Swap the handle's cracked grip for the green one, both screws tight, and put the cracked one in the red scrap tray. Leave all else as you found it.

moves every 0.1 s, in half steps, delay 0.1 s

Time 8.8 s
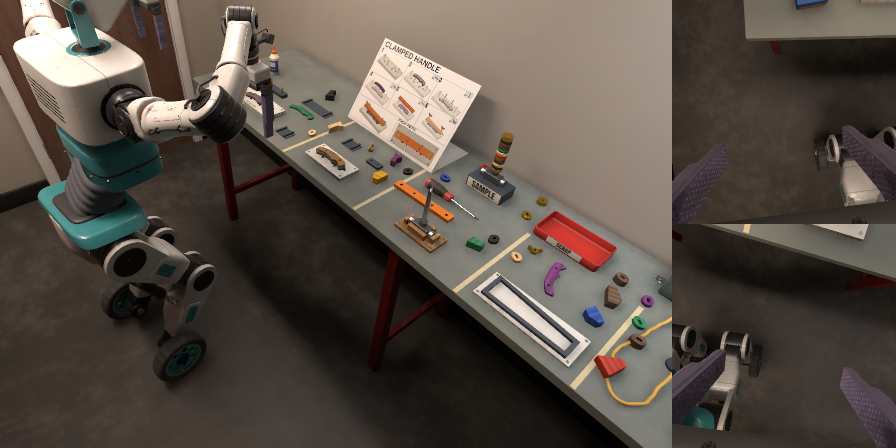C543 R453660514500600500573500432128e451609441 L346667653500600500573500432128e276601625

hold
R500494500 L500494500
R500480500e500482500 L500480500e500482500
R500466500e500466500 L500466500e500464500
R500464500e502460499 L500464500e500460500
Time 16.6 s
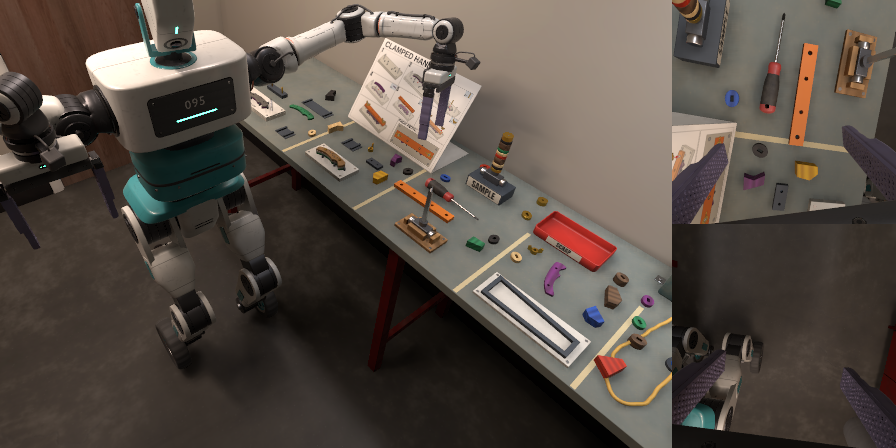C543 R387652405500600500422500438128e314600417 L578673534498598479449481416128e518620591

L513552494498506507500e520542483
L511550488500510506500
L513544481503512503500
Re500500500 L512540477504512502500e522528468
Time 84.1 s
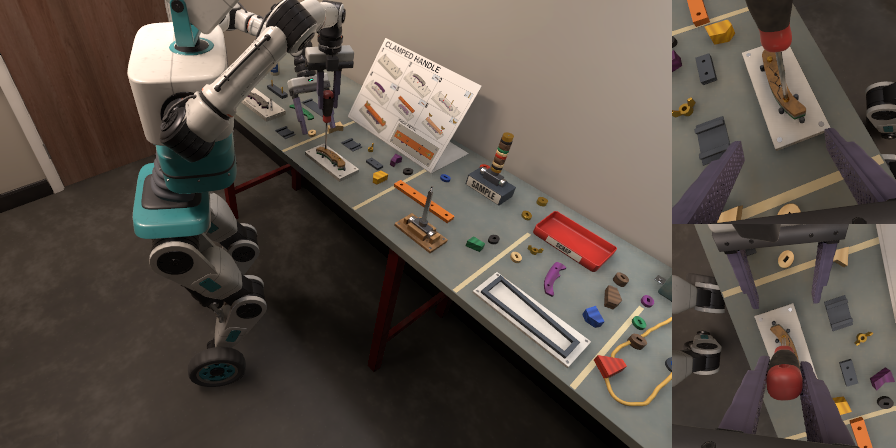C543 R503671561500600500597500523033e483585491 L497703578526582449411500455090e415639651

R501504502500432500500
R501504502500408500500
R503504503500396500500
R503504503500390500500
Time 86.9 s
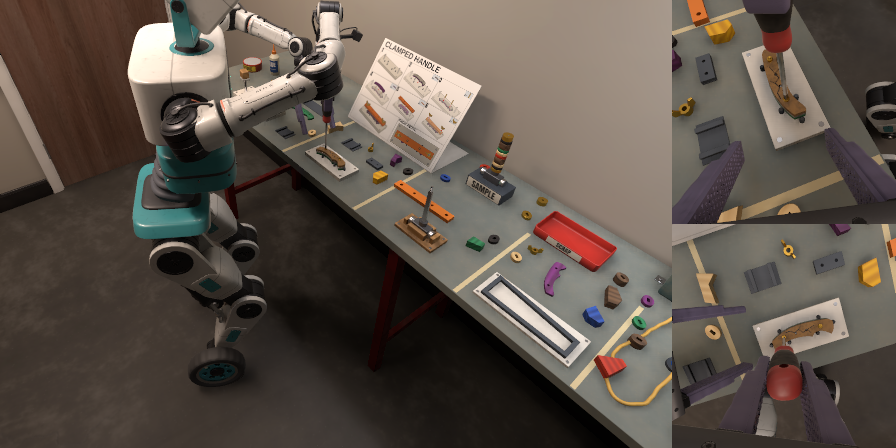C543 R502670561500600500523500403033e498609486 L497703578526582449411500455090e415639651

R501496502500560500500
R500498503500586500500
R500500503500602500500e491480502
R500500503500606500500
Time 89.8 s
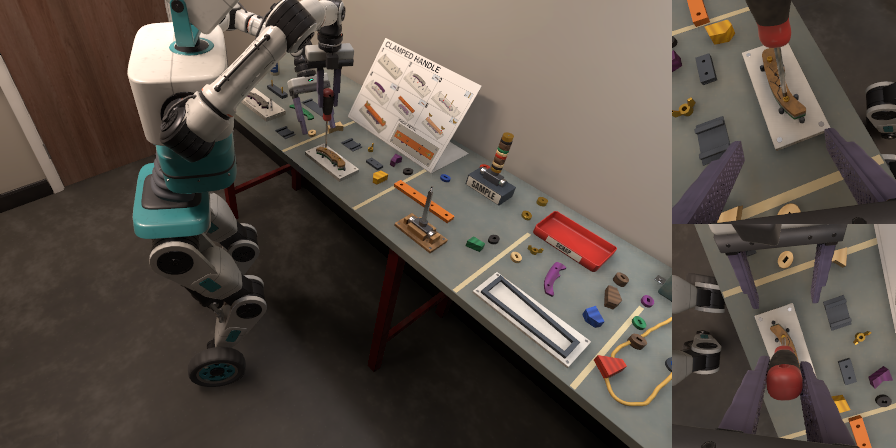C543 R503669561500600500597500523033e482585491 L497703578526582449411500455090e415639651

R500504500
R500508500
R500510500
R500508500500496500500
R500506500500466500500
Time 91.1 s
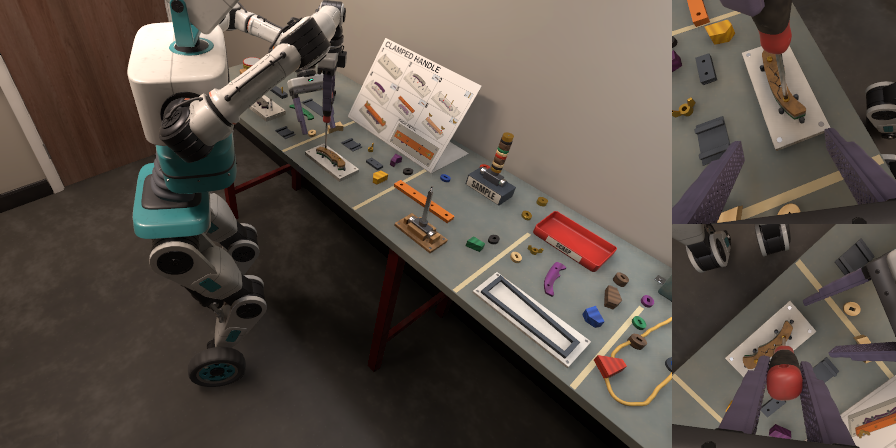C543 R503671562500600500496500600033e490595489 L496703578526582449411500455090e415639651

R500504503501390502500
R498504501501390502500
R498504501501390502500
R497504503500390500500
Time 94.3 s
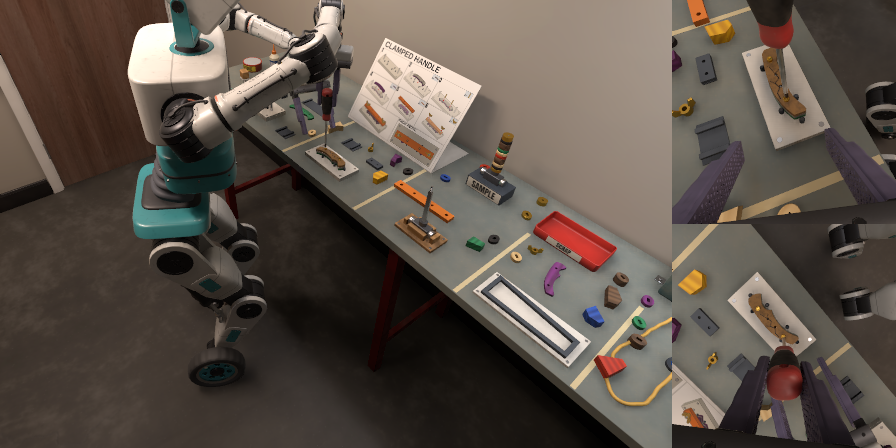C543 R502669562500600500404500527033e494600488 L497703578526582449411500455090e415640651

R502500499500608500500e487476503
R502498499499608498500
R500498497499608498500
R500500497500610500500
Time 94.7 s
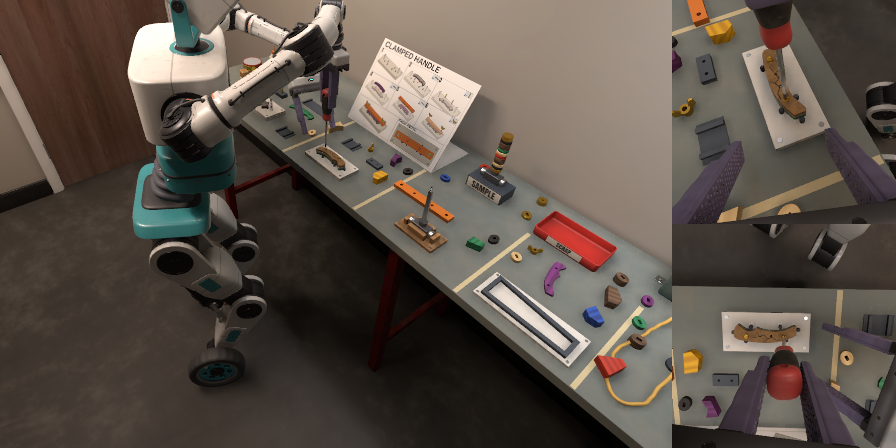C543 R503669562500600500455500589033e491595488 L497703578526582449411500455090e415639651

R500500497500610500500
R500500497500608500500
R499500496500608500500
R500498497500608500500
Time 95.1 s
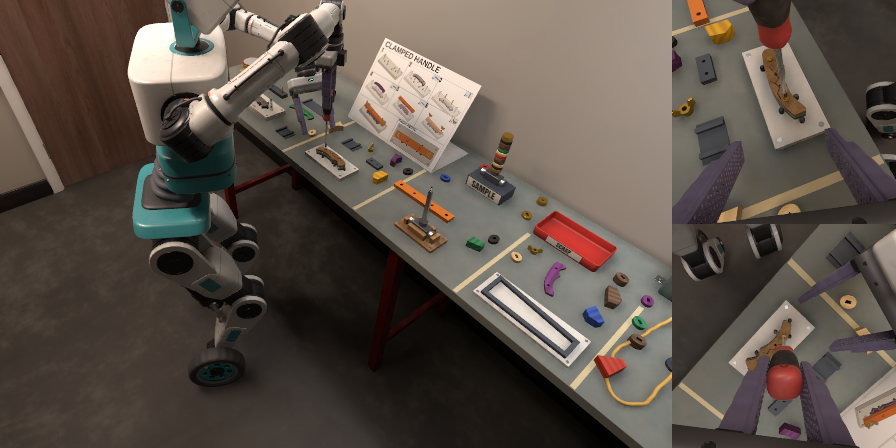C543 R503669562500600500536500593033e488591489 L497703578526582449411500455090e415639651

R499498498500606500500e475474511
R499500498500594500500
R499500498500574500500
R499498498498542501500
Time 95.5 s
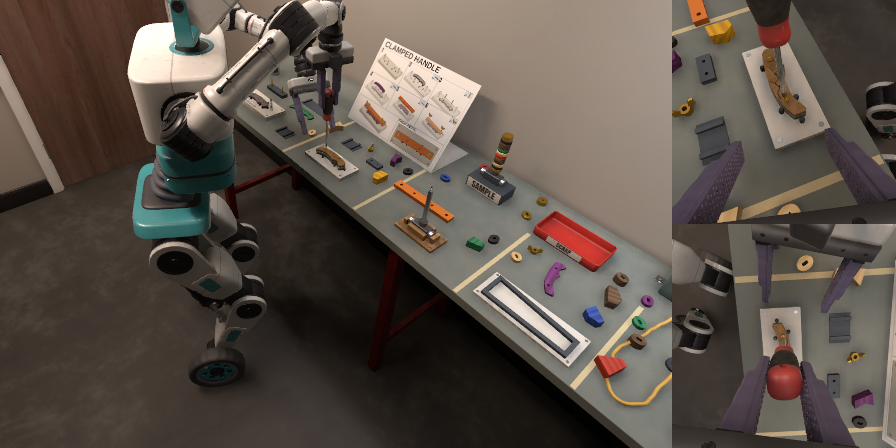C543 R503669561500600500594500534033e483585490 L496703578526582449411500455090e415639651

hold
R500500500500502500500
hold
hold
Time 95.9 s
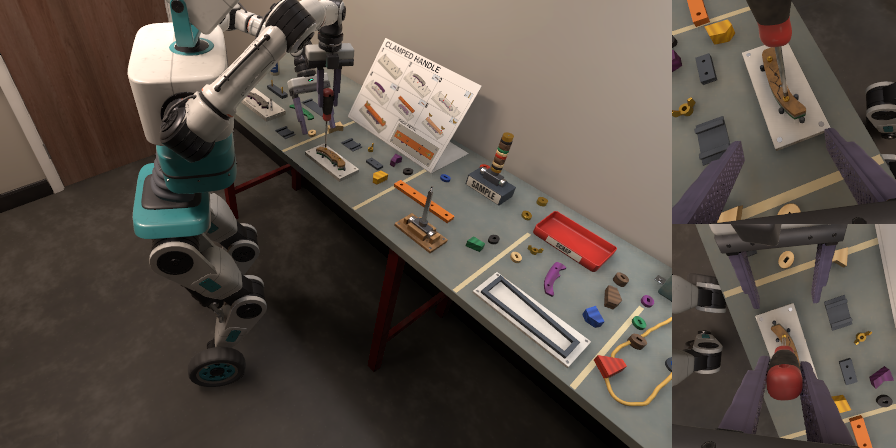C543 R503669561500600500597500522033e482585491 L497703578526582449411500455090e415639651

R500504500
R500508500
R500510500
R500508500500494500500
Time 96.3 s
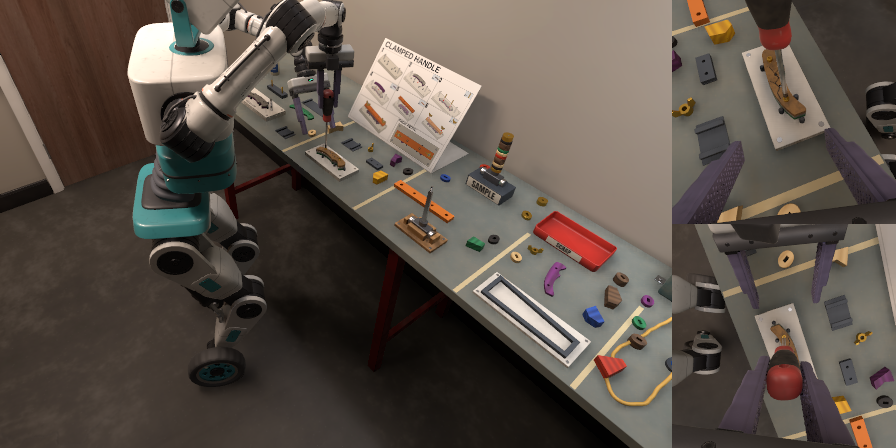C543 R503670561500600500597500523033e483585491 L497703578526582449411500455090e415639651

R500504500500464500500
R501504502500432500500
R501504502500408500500
R501504502500396500500
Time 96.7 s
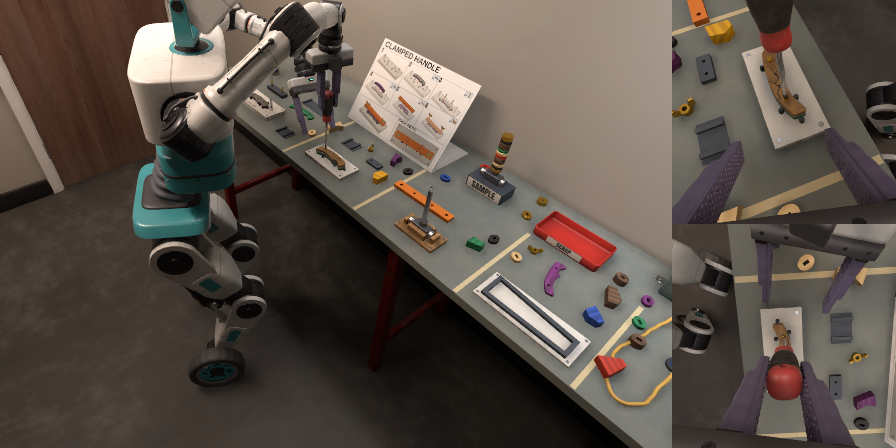C543 R503670561500600500584500555033e484587490 L496703578526582449411500455090e415639651

R501504502501390502500
R503504503501390502500
R501504502500390500500
R500504503500390500500
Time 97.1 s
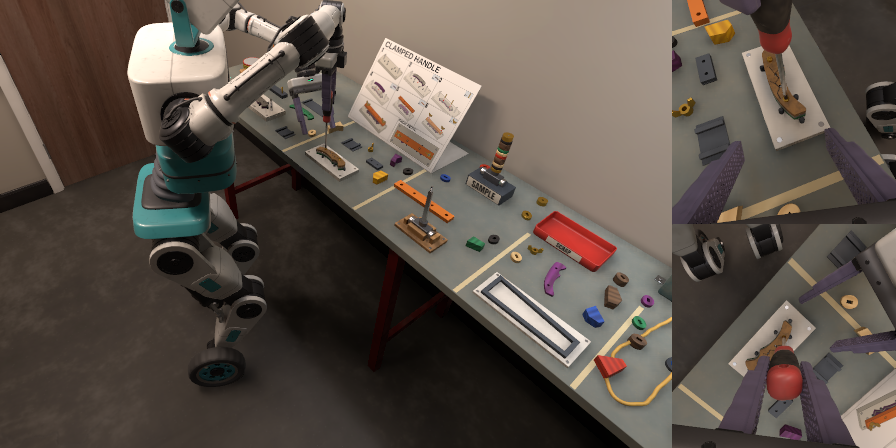C543 R503670562500600500506500600033e490594489 L496703578526582449411500455090e415639651

R500504503501390502500
R500504503501390502500e513520497
R498504501501390502500
R497504503500390500500
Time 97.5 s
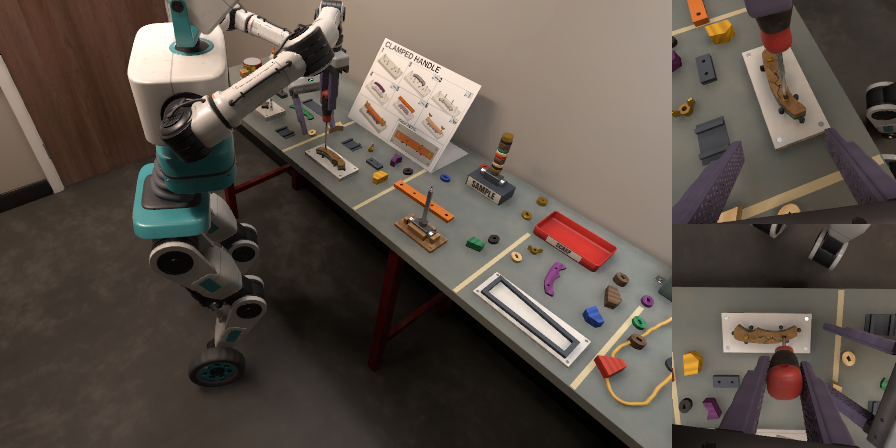C543 R503670562500600500430500572033e493598488 L496703578526582449411500455090e415639651

R497504503500390500500
R497504500501390502500
R499504498501390502500
R499504498501390502500
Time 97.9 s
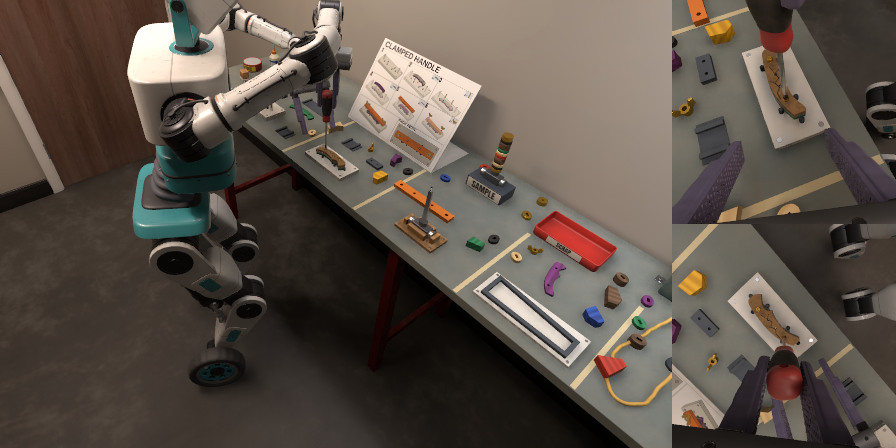C543 R502670562501600500400500497033e495602488 L496703578526582449411500455090e415639651

R497504500501390502500e507514496
R497504500500390500500
R497504500500390500500
R499504498501390502500
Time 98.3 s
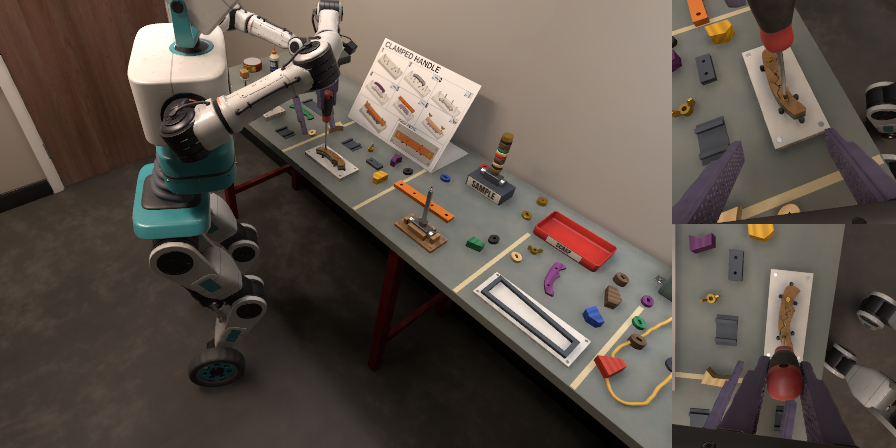C543 R502670562501600500427500431033e496604487 L496703578526582449411500455090e415640651

R500504497501390502500
R500504497500392500500
R500504497500400500500
R502504499498418501500
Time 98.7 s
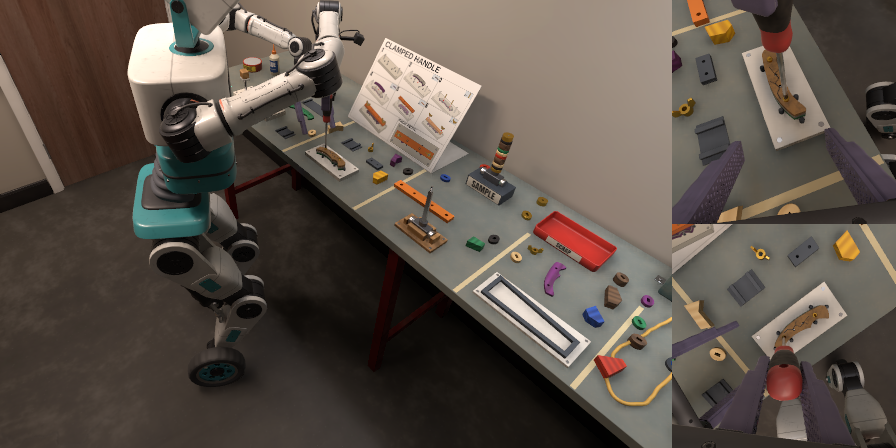C543 R502670561501600500509500400033e498609487 L496703578526582449411500455090e415640651

R502502499
R500500500500498500500
R499494498500508500500
R500490500500510500500
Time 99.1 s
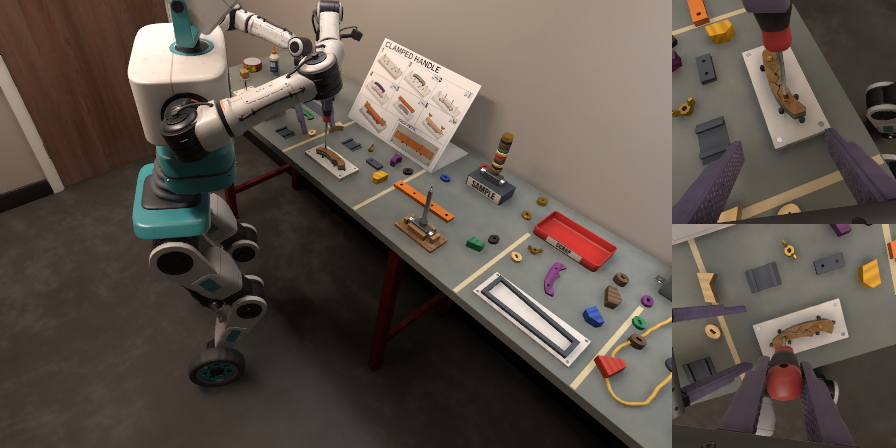C543 R502670561500600500523500403033e498610487 L497703578526582449411500455090e415640651

R500490500500532500500
R498496501500562500500
R500498503500586500500e494484500
R501500504500600500500
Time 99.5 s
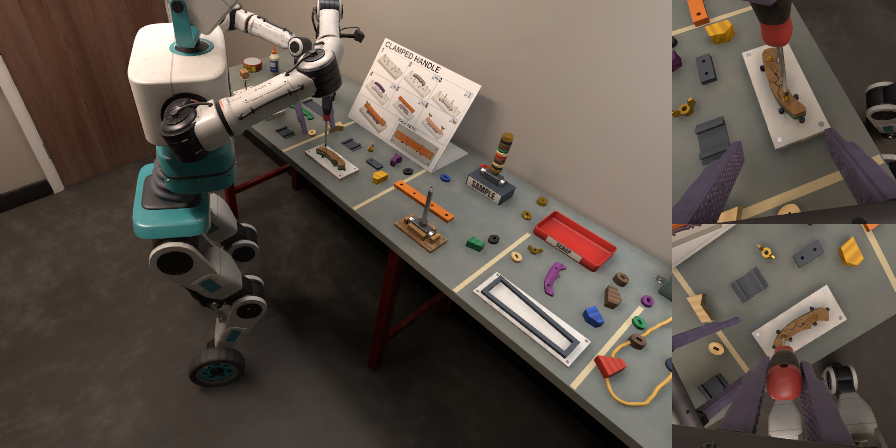C543 R502669562500600500480500402033e497607487 L497703578526582449411500455090e415639651

R500500503500606500500
R500500503500608500500
R503498503502608499500
R501498502502608499500e492480499
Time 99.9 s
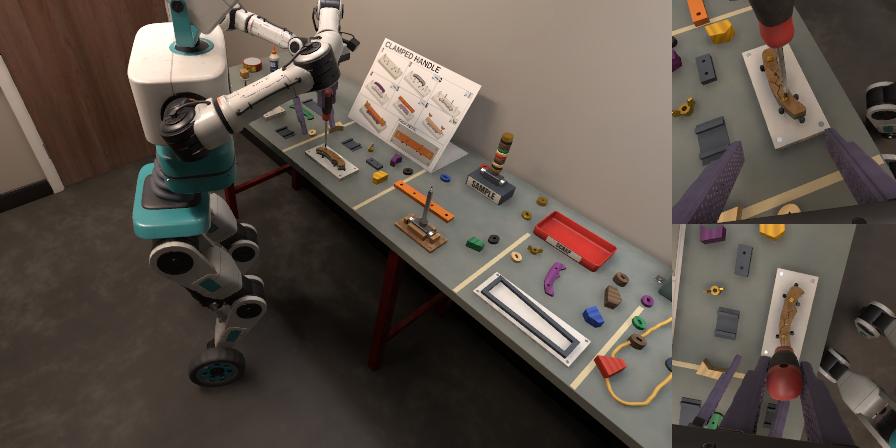C543 R502669562500600500415500448033e496604488 L497703578526582449411500455090e415639651

R503500500500608500500
R503500500500608500500
R503500500500608500500
R503500500500608500500
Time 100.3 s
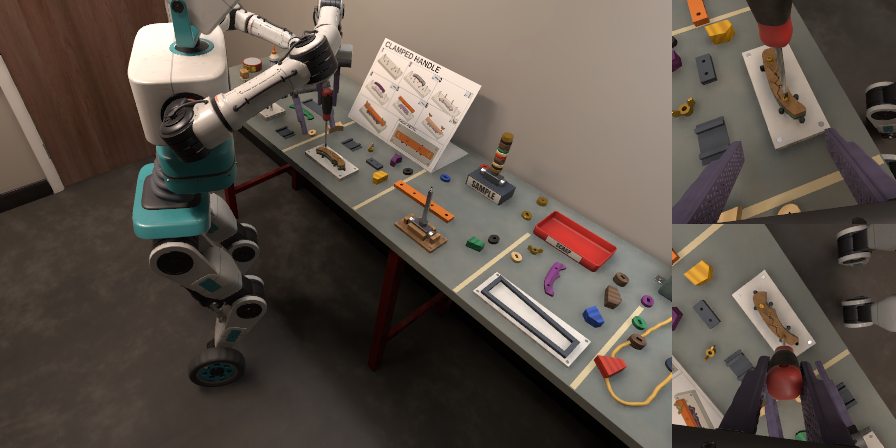C543 R502669562500600500404500527033e494600488 L497703578526582449411500455090e415640651

R504498499500608500500e487476500
R502498499500608500500
R502498499500610500500
R502500499500608500500
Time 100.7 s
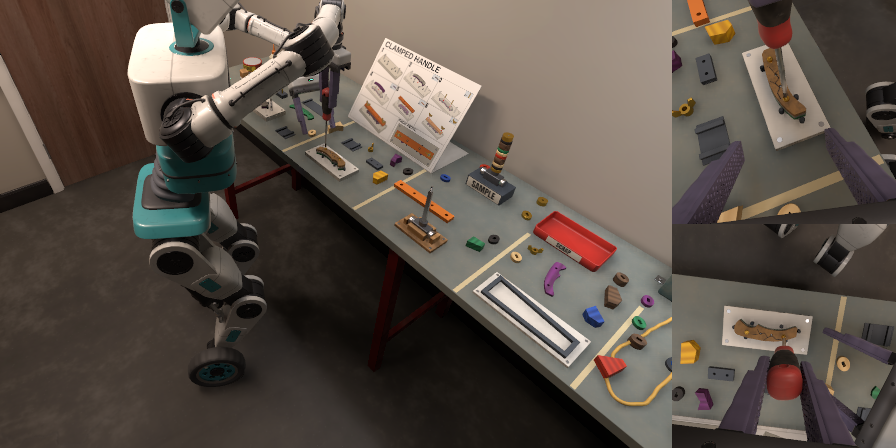C543 R503669562500600500456500590033e491596488 L497703578526582449411500455090e415639651

R500500497500608500500
R499500496499608498500
R500500497499608498500
R500500497500608500500
